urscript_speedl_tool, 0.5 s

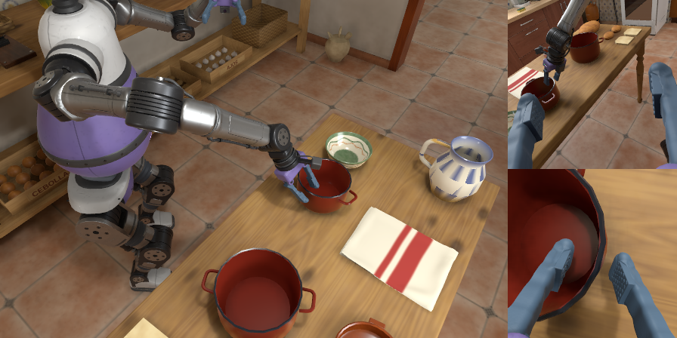R 150 781 641, 50 86 -10, -61 27 -74, 36. L -89 491 1073, 2 21 -98, -100 -5 -3, 100. Camera 868, 0 73 68, 100 0 0

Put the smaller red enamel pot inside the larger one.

speedl(in_tool([-0.001, 0.001, 0.003, 0.00, 0.00, 0.00]), a=5) # right
rq_move(254) # right
speedl(in_tool([0.000, 0.000, 0.000, 0.00, 0.00, 0.00]), a=5) # left
rq_move(0) # left
